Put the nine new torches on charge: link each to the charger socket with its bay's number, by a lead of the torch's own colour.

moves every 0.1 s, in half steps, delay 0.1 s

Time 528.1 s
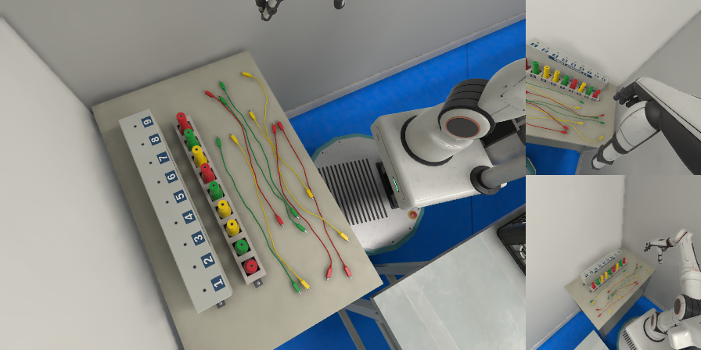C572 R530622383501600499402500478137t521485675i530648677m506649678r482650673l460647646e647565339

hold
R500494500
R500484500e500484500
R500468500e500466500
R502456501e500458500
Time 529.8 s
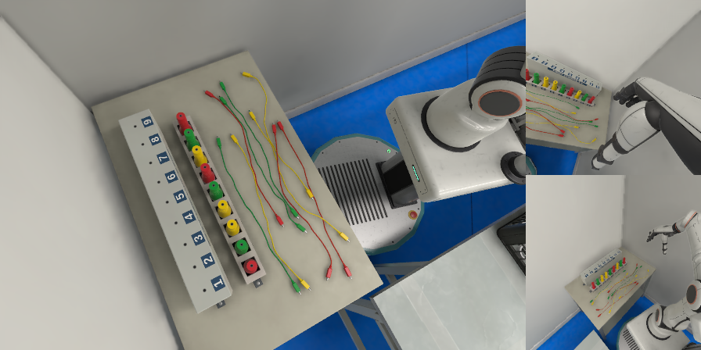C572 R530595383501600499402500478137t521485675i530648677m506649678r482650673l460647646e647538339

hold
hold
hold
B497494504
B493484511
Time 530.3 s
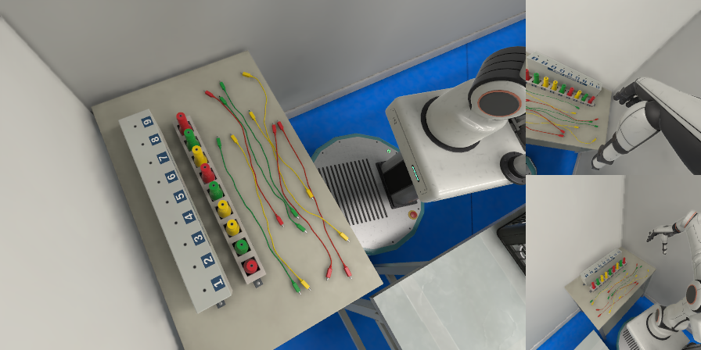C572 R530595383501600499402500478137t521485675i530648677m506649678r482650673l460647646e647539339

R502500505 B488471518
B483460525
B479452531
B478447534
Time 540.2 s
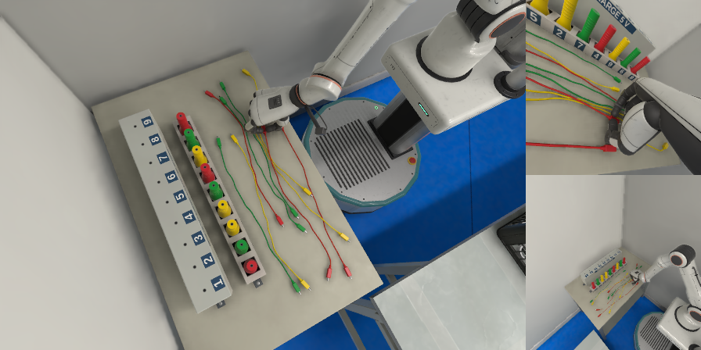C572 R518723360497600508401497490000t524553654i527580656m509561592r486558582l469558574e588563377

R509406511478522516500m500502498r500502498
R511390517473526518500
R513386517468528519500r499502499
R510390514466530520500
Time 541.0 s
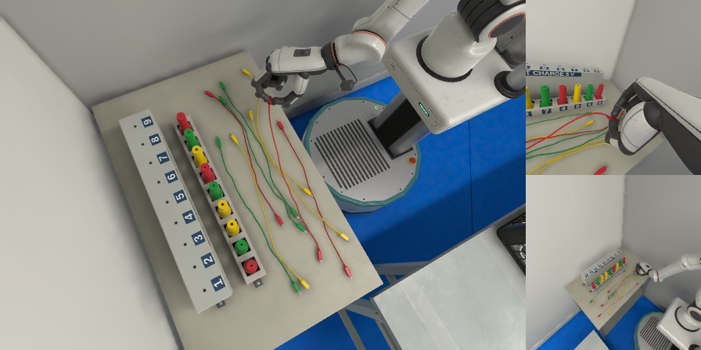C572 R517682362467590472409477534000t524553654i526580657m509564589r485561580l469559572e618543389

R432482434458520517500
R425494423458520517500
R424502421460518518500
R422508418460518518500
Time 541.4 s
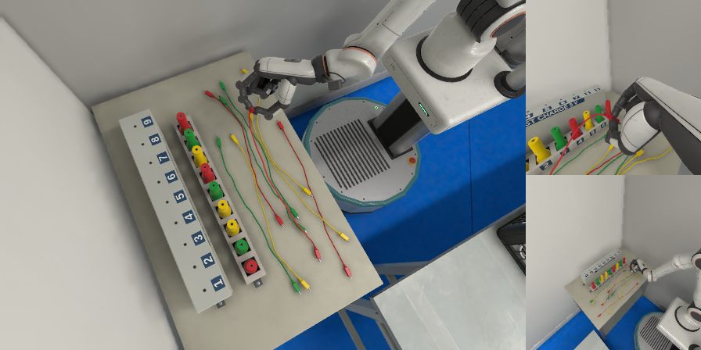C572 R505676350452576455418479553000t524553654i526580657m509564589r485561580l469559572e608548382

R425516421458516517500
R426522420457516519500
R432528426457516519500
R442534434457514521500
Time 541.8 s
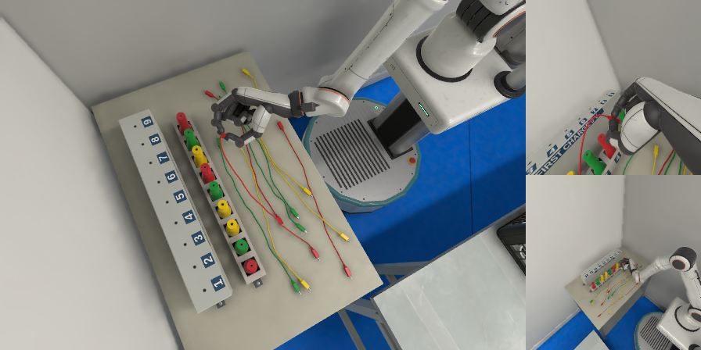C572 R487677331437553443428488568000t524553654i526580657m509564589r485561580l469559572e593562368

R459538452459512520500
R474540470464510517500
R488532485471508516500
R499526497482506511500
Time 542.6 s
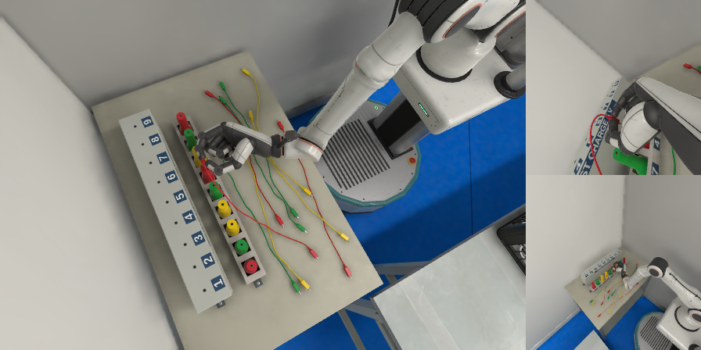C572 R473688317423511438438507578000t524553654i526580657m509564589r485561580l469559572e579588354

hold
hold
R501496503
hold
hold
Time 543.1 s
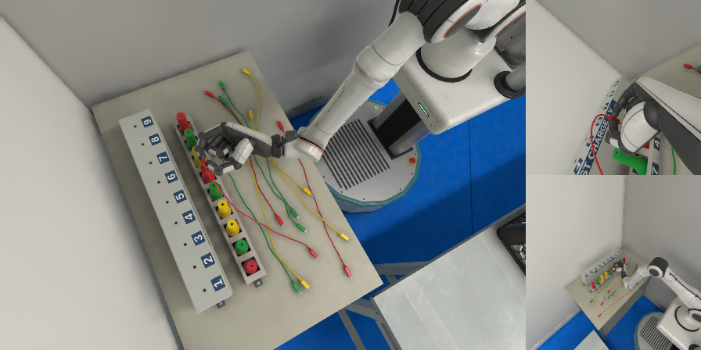C572 R473688317423511438438507578000t524553654i526580657m509564589r485561580l469559572e579588354

R502500501
R504504501495500502500
R504510501490500503500
R504512501
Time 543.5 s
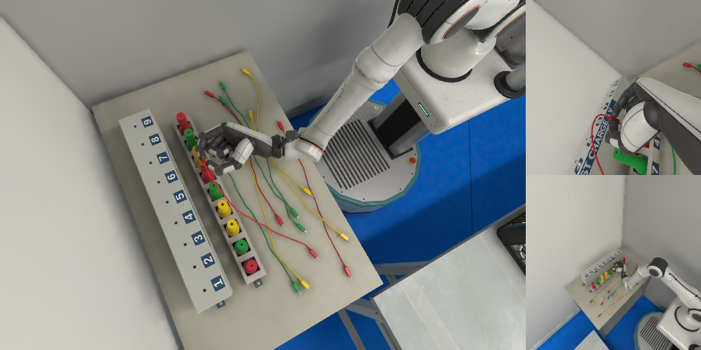C572 R474688317423509437438508578000t524553654i526580657m509564589r485561580l469559572e579589354

R502510501
R501506503
R503506503
R503506503
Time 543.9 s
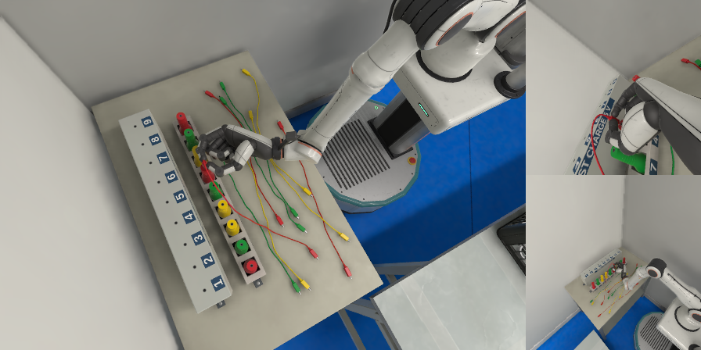C572 R474691317423508437438510578000t524553654i526580657m509564589r485561580l469559572e578592353

R501504503501500503500
R501506503
R503508503504500501500
R503508503504500501500
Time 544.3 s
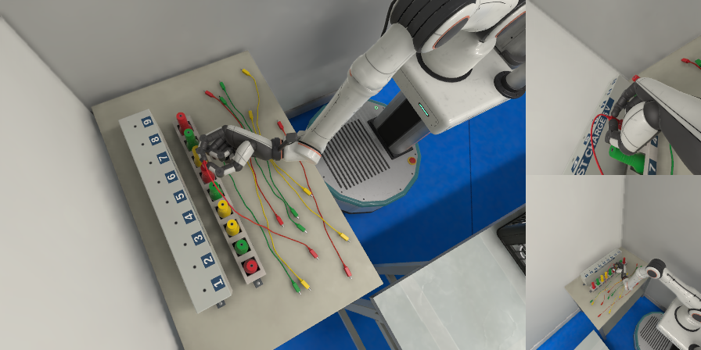C572 R474691317423507437438508578000t524553654i526580657m509564589r485561580l469559572e577593352

R503510503
R502508501501500503500
R502508501
R501508503502502501500
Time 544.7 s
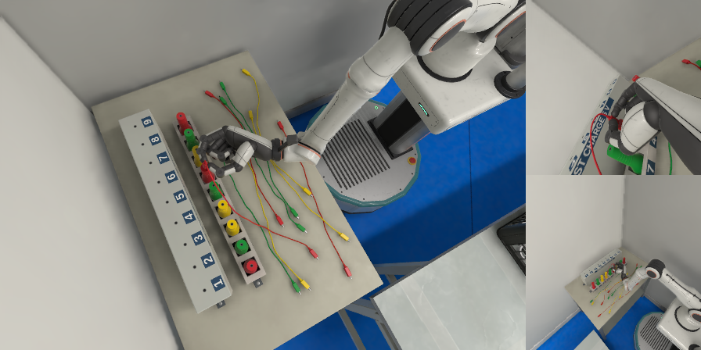C572 R474692317422507437438506578000t524553654i526580657m509564589r485561580l469559572e577595352

R503508503
hold
hold
hold
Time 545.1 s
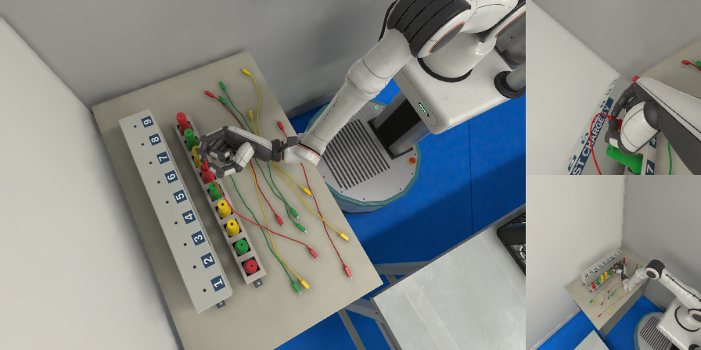C572 R474693317422507438438504578000t524553654i526580657m509564589r485561580l469559572e577595352

R502506501504500499500
R502508501509500499500
R501510503503500492500
R499512504495500490500
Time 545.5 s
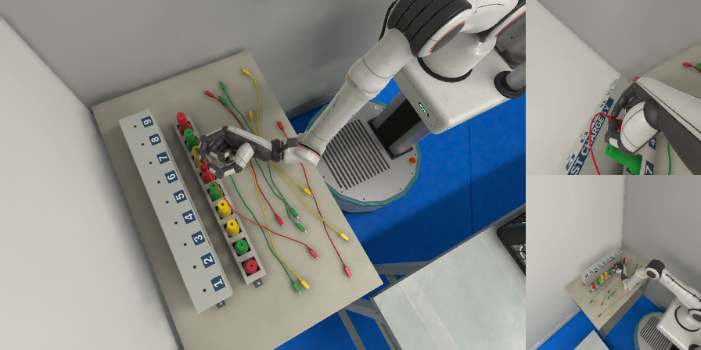C572 R474693316422509438438502578000t525553654i526580657m509564589r485561580l469559572e577595352

R501514503
R504514501503500499500
R504512501504500501500
hold
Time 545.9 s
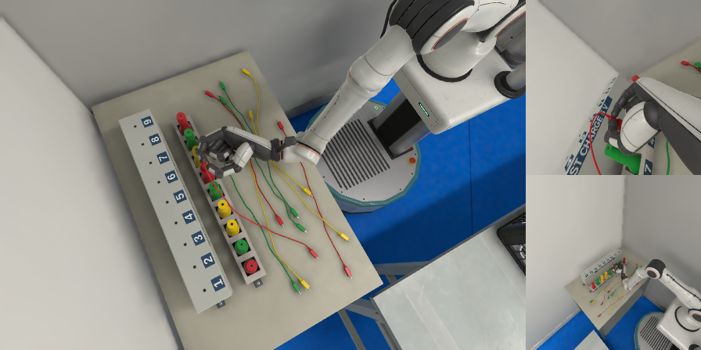C572 R473694316422512438438505578000t525553654i526580657m509564589r485561580l469559572e577594352

hold
R502502501t501517492i503483490
R502494501500502500500t500506497i501494497
R503490503t500499500i499500500
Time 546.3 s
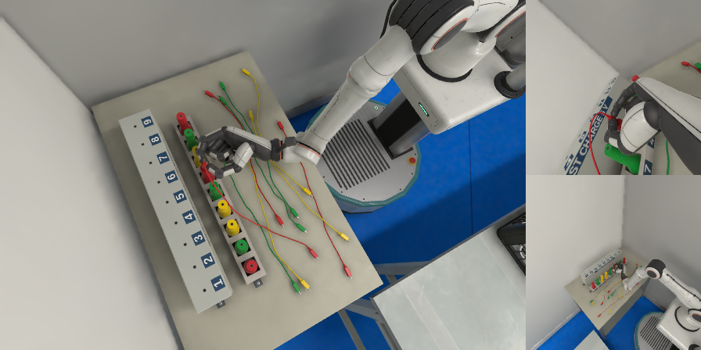C572 R474694316422512438438504578000t525553654i529580657m509564589r485561580l469559572e577594352

R504490506499500502500t500498500i498502500
R509490510t500498500i499502500
R517488512t501498500i500502500
R523486519t500495500i499506500m500499503r500499502l500499502
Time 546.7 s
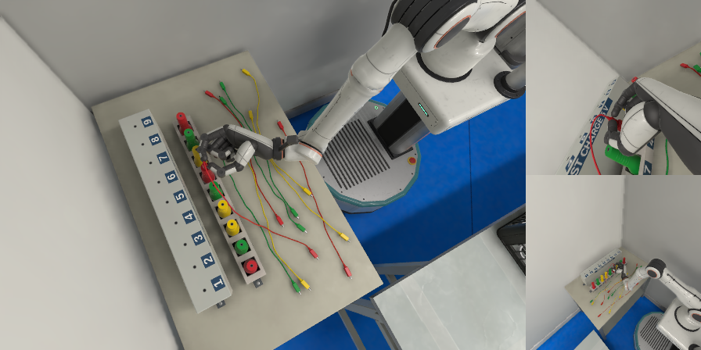C572 R475692318422511438438504579001t525551654i526582657m509564589r485561580l469559572e578593352

R526486522m500499508r500500505
R521486520502496501500m500499508r500498505l501497507
R516488516507490498500m500500509r501496506l501499504
R520490511513482498500m500500508r501497506l501498507
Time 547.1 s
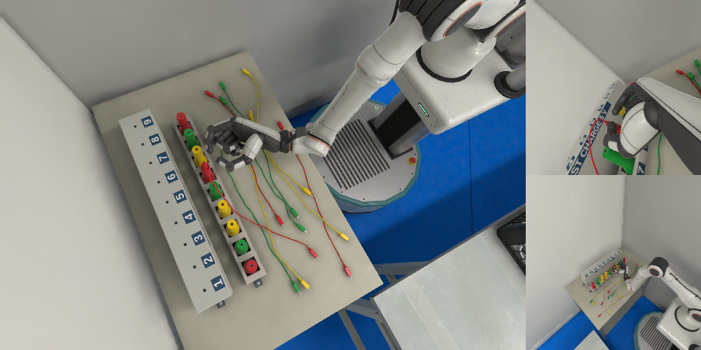C572 R479690321423512438438504578008t525546654i526588657m509563596r485560584l469558576e579588354

R530490506518474498500m500499507r500498505l501499506
R541494491523466495500
R551498475527460495500r500500503
R559504459527458496500m500500501
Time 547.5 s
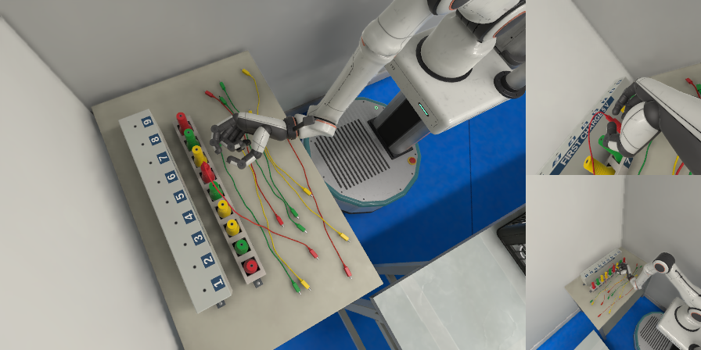C572 R488689320438525425422495562008t525546654i525588657m509562605r486556591l469555584e579581361

R562508449527458496500r500501502l501500501
R563512441527456496500
R565514440527456496500
R566514438527456496500r500500501
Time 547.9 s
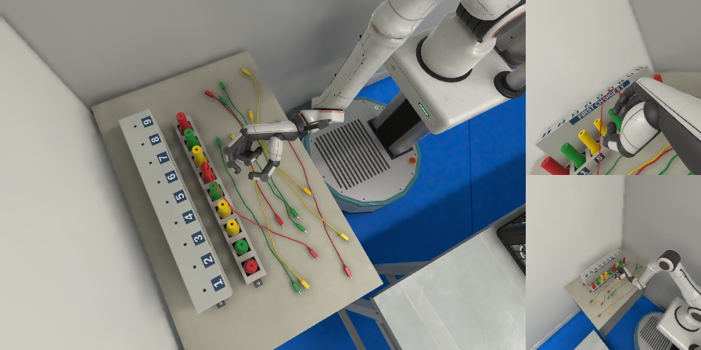C572 R502692308464542417407487533008t525546654i525588657m509562605r486557593l470556585e582575365

R567514434527456496500
R570516433527456496500
R570518433527454496500
R569518435526456498500
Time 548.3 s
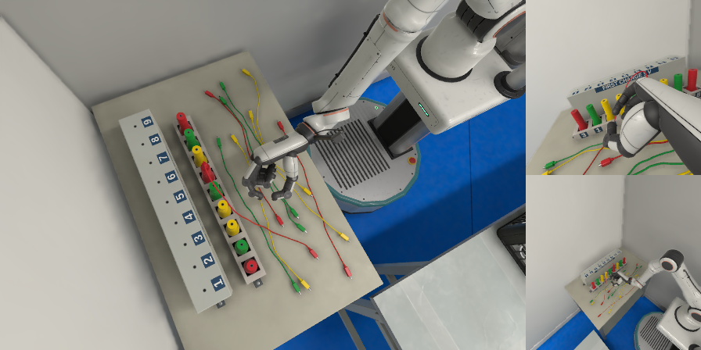C572 R517696295489557419401486504008t525546654i525588657m509562605r486557594l470556585e586570365

R569518435527456501500
R569518435527458501500
R568522437529458502500
R563526441529458502500
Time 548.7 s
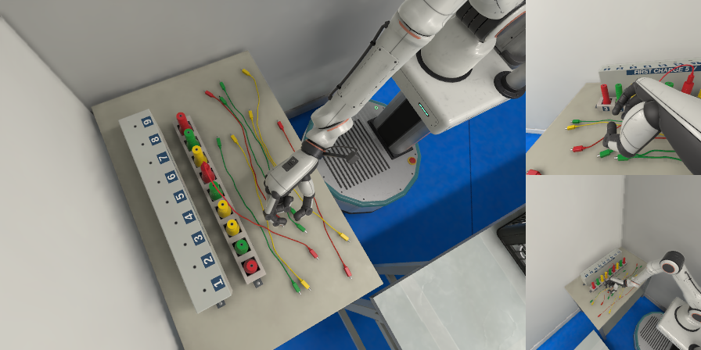C572 R535703280515574434406490466008t525546654i525588657m509562605r486557594l470556585e590568362

R557528446528458503500
R541530461526464505500
R526528475523472508500
R510522489516480508500
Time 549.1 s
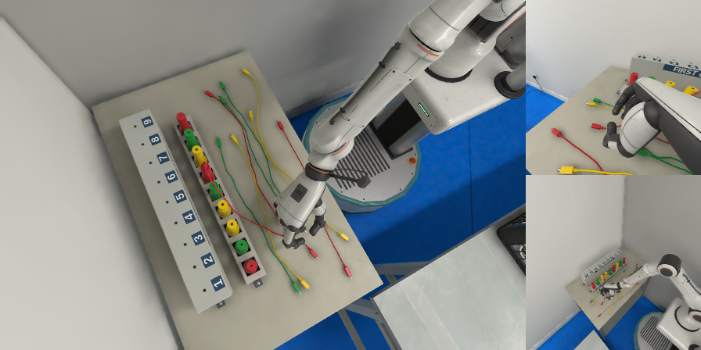C572 R546709271528585455419496442008t525546654i525588657m509562605r486557594l470556585e593569356

R503514497509488505500
R499508502504496501500
hold
R499498502500500500500
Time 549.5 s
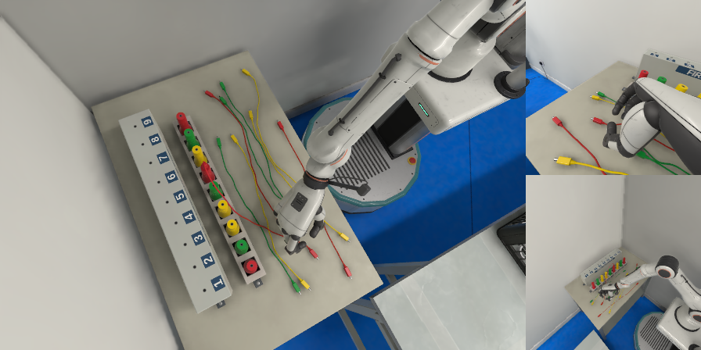C572 R547714270529589466425499434008t525546654i525588657m509562605r486557594l470556585e592571354

hold
hold
hold
R513502487500502500500
R524508472498504499500
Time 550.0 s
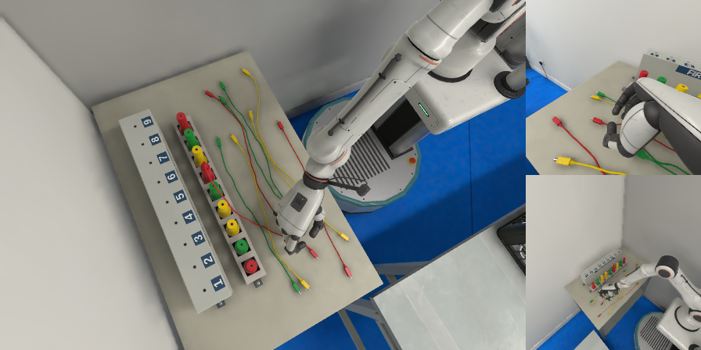C572 R547714270529589466425499434008t525546654i525588657m509562605r486557594l470556585e592571354

R531518466498504499500
R526526469500504500500
R517532482
R506532496
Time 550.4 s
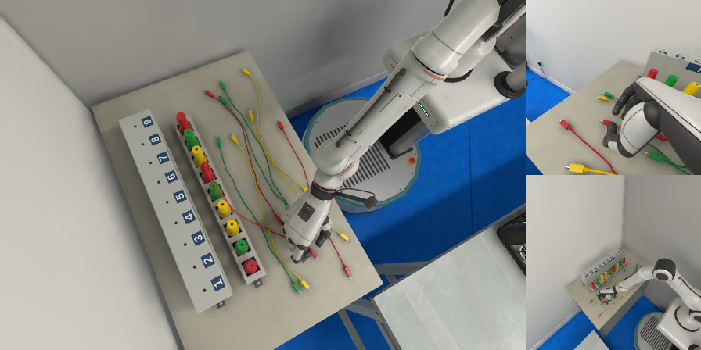C572 R552718264529589465424499436008t525546654i525588657m509562605r486557594l470556585e594574348

R501526503
R499518502
hold
hold
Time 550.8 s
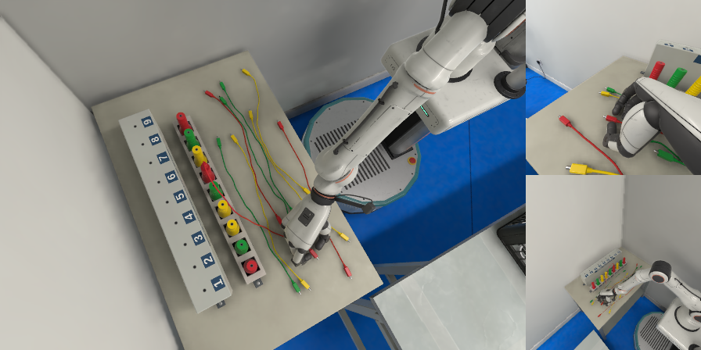C572 R553724263529589465423499436008t525546654i525588657m509562605r486557594l470556585e592579346

hold
R501498503
hold
R501500503
R501502503
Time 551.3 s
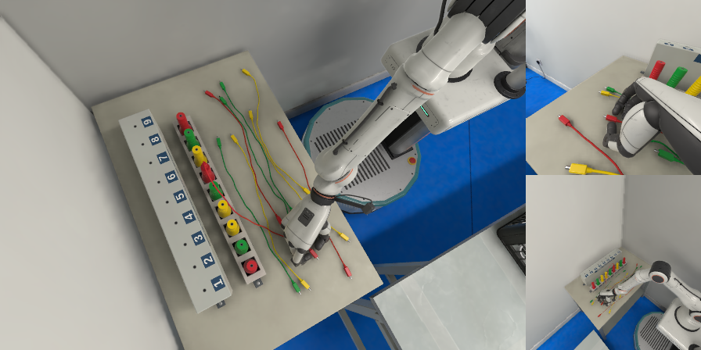C572 R553724263529589464423499436008t525546654i525588657m509562605r486557594l470556585e592579346

R501500503499502502500
hold
hold
hold
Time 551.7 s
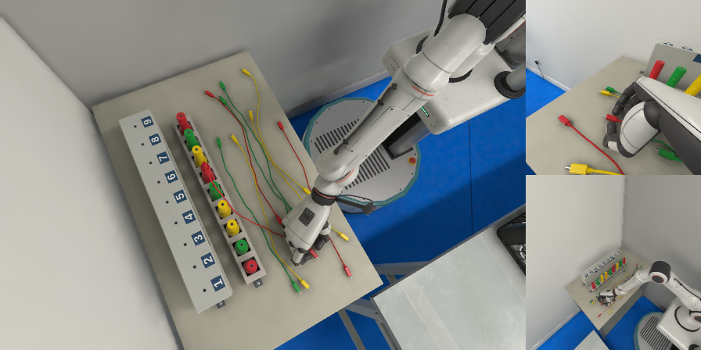C572 R553725263528589464423498437008t525546654i525588657m509562605r486557594l470556585e593579345

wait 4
R501500503500498500500
R499502502
hold
Ri499499500
R501500503t499500501
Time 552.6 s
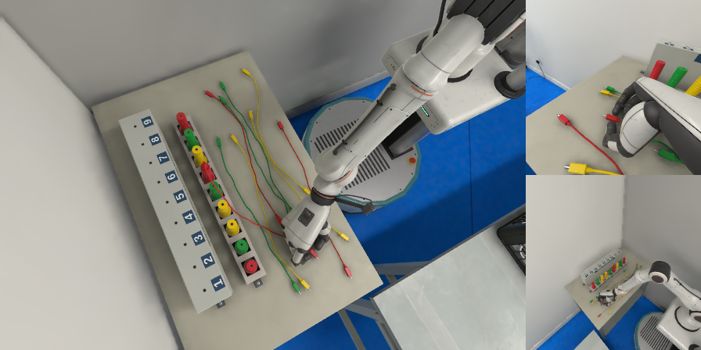C572 R553725263528589465423498436008t525546654i526588657m509562605r486557594l470556585e592579345

hold
Rt499502501i500497500
Rt499504500i501495500
R501502503t499504500i501494500
Rt499504500i501494500
Ri500495500
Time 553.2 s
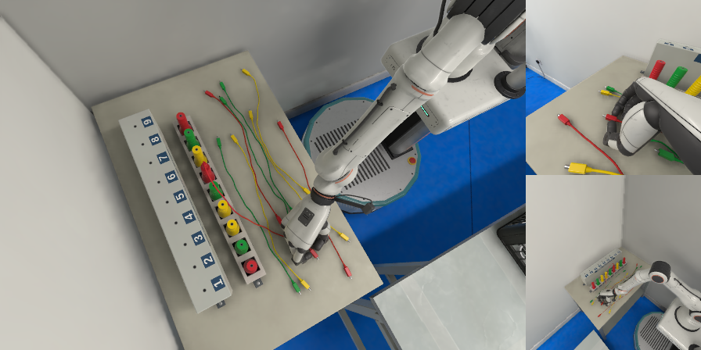C572 R553725263528589465423499436003t525548655i525584657m509562605r486557594l470556585e592579345

Rt499503500i500498499
Rt500506497i501492496m500500498r500500498l500500498
Rt501514492i503485490m500500495r500500496l500500496
Rt502520488i505479486r500500496l501500496
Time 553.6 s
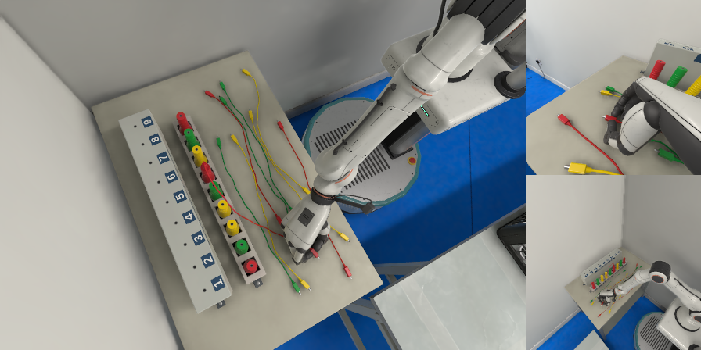C572 R553725263528589465423499436000t525551654i526580657m509562605r486557594l470556584e592579345

Rt502520489m500500495r500500496l501501496
R501500503t502521489i505479487m500500496r500500496l501501496
R501502503m500500496r500500496
Rm500500496r500501496l500501497
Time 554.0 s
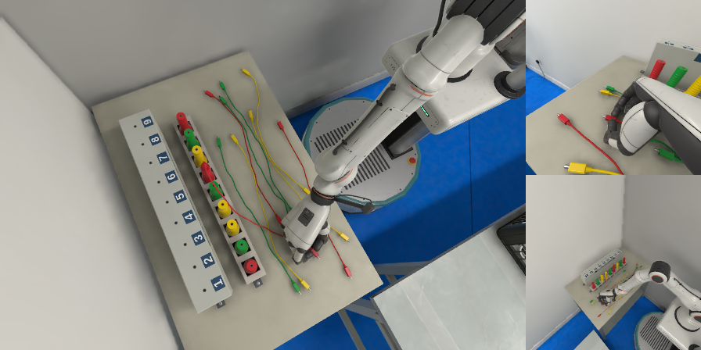C572 R553725263528589465423499436000t526552653i526579656m509562599r486557589l470556580e592579345

Rm500500496r500501496l500501497
Rm500500496r499501496l500501497
R504496501501500503500m500500496r499501497l500501497
R504488501502498507500
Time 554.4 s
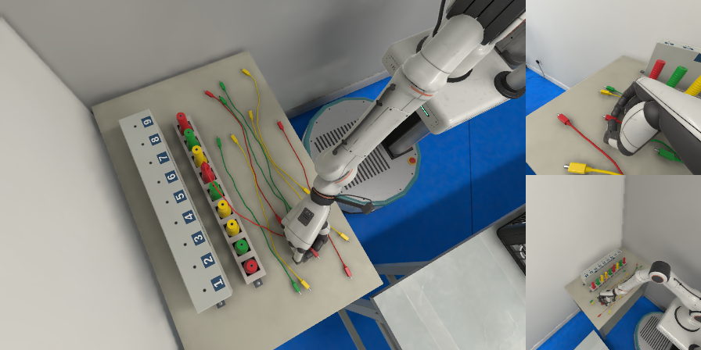C572 R553725263528589465423499436000t526552653i526579656m509562593r486558583l470558575e592579345

R500474500504496514500t501520490i504480488m500501497r500502498l500501498
R493462502506496519500t501515493i504484491m500501497r500502498l500501498
R480452504508498526500t500511495i502488494m500501497r500502497l500501498
R468446506510496531500t500508496i498490495m500502498r499502498
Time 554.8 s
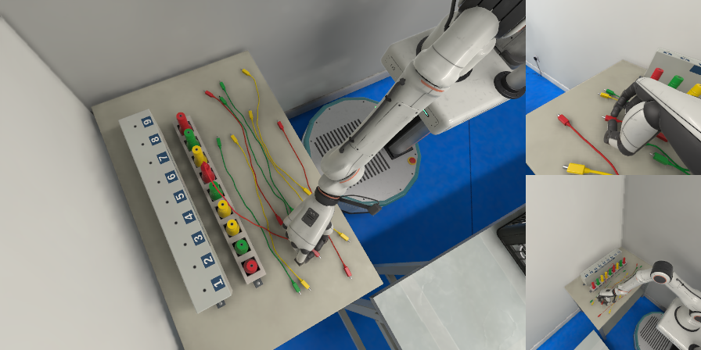C572 R552722263522592467425495434000t525552654i527579656m509563590r486559580l469559573e596575346

R454444510513496530500t502511495i495489494m500501500r499502499
R446444511511496529500t503513494i501486492l500500501
R439444511511496529500t504516492i503484490m500500501
R432442513512496532500t504518491i503482489m500500501
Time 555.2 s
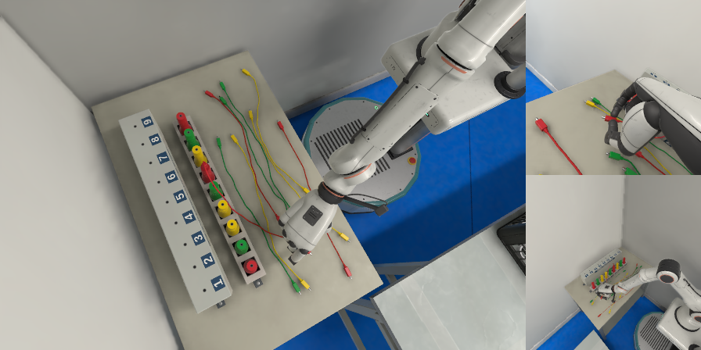C572 R541710265500597476430482431000t524552654i527579657m509564588r485561579l468560571e600568349

R428440513512496532500t503520490i500480487
R425442514515496531500t503521489i496480487
R423442516516496529500t504521489
R418440516517496531500t505521489
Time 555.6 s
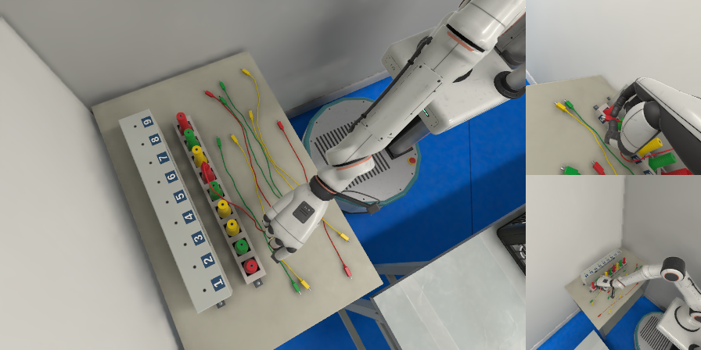C572 R524697268478596485437474427000t524552654i528579657m509564589r485561579l468560572e602564353

R414442517517496531500
R414446517517496531500
R407450517521496532500
R406456516523496531500
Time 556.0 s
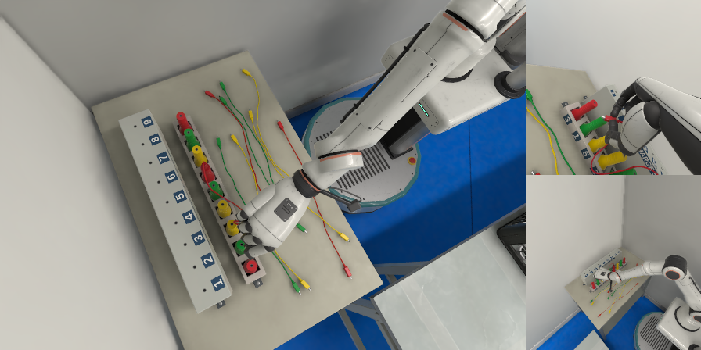C572 R505685271458591495446471421000t524552654i527579657m509564589r485561579l468560572e600564355

R404460516523494531500
R406466516525494532500
R406472516527496533500
R411480514529496531500
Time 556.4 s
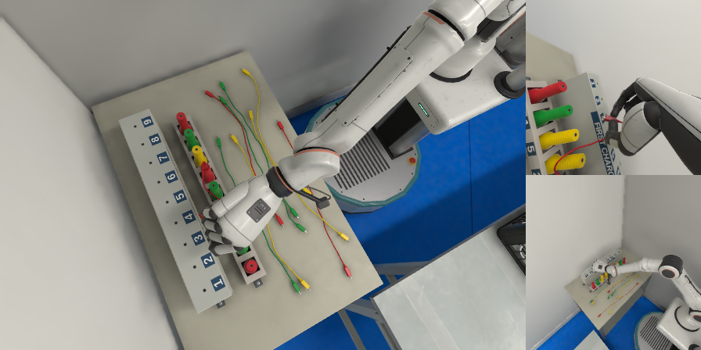C572 R482676274439579508455474414000t524552654i527579657m509564589r485561579l468560572e595568355

R421492513532496530500
R430504514533498528500
R448520510532498524500t506521489
R467528503531498521500
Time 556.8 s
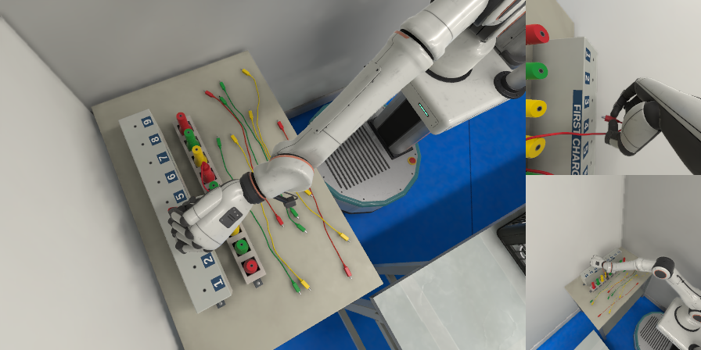C572 R463673278424561523462487408000t524552654i527579657m509564589r485561579l468560572e589577351

R487528500524498517500
R500520500516498510500
R506510502509498505500t506520489i503480487l501500500
R504502501t506516492i502484490m500500499r500501499l501500499
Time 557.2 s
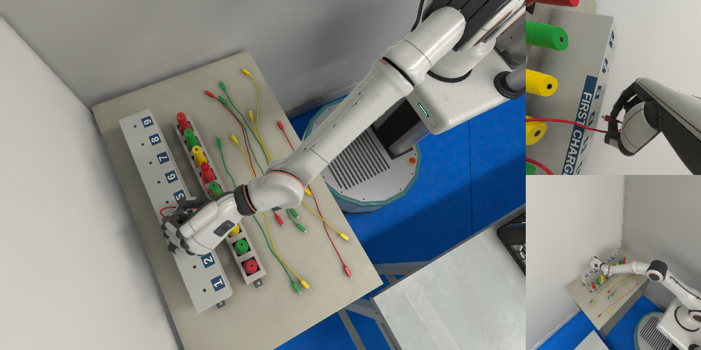C572 R458679279418547532464500407000t524552654i527579657m509564589r485561579l468560572e586585347

Rt505511495i501488493m500501498r500501498
Rt503509496i501491495r500501499
Rm499500500
Rm500499501r500500501l501500501
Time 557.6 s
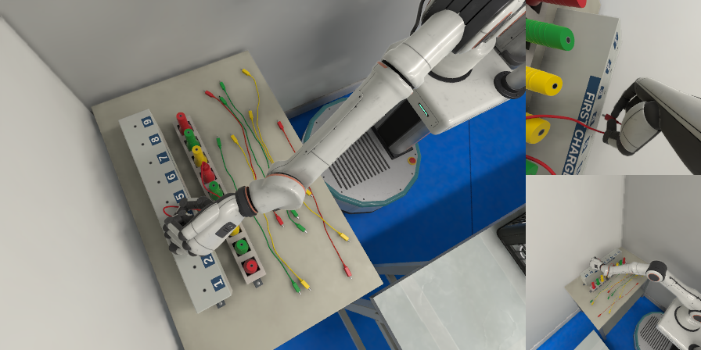C572 R459679278417546532464500407000t527551654i526578657m509565587r486562578l468560571e586586346

hold
R499500502504500501500
R500502500509502503500
R501502498513502505500
R500504500513500505500
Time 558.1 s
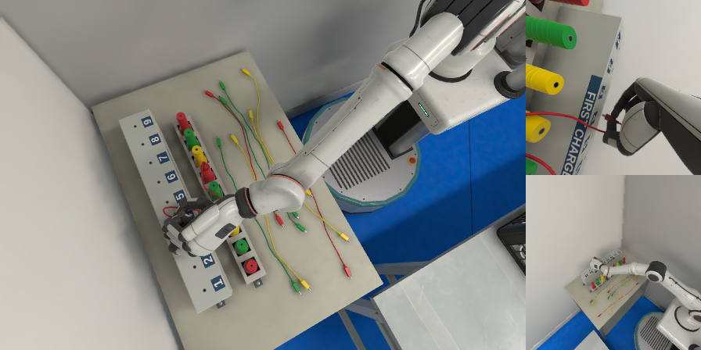C572 R458679278417544534464503407000t527551654i526579657m509564588r486562579l469560572e586587346

R499506502508500503500
R499506502
R503506503
R505506504
